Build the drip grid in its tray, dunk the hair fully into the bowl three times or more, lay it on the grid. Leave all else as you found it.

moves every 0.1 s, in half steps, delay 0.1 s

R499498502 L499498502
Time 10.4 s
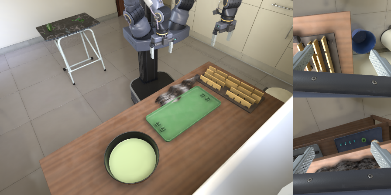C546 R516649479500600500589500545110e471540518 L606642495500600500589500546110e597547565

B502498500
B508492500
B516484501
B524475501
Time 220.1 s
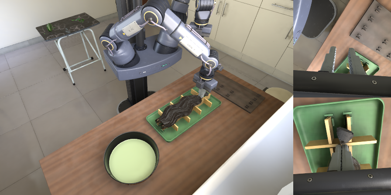C546 R566674416500600499560500420000e506568433 L565635473500600500592500461023e562537541

R497500501500500500540
R497500501500500500540
R497498501500500500540
R497498501500500500540
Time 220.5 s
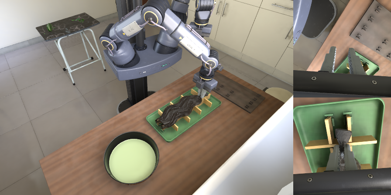C546 R566674416500600499560500420015e506568433 L565635473500600500592500461023e562537541

R497498501500500500528
hold
hold
hold
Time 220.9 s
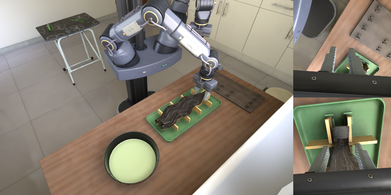C546 R566674416499600499560500420050e506568433 L565635473500600500592500461023e562537541

R498490499
R498472499
R492446505
R476422512
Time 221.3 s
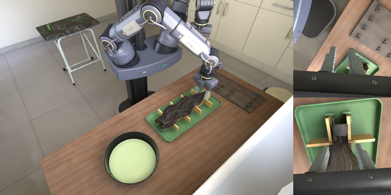C546 R566671416499600499560500420050e505567433 L565635473500600500592500461023e562537541

R457412522
R437416529
R426426536e423434517
R424428537
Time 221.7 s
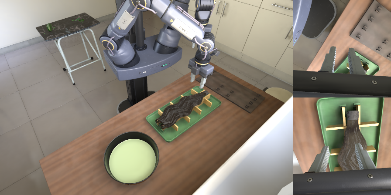C546 R557654421500600499560499420050e495555437 L565635473500600500592500461023e562537541

R432438532
R452456524
R471474514
R486488508
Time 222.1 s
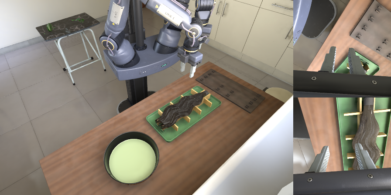C546 R544642427500600499560499420050e479543442 L565635473500600500592500461023e562537541

hold
hold
hold
hold
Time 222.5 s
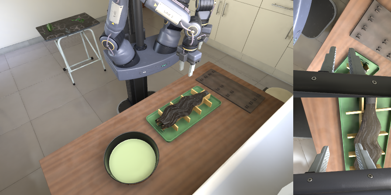C546 R544642427500600499560500420050e478543442 L565635473500600500592500461023e562537541

hold
R496498499
hold
hold
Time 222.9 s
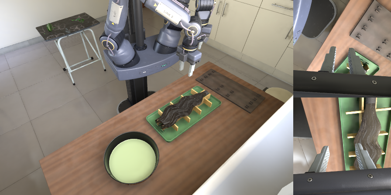C546 R544642427499600499560500420050e478543442 L565635473500600500592500461023e562537541

hold
hold
hold
hold
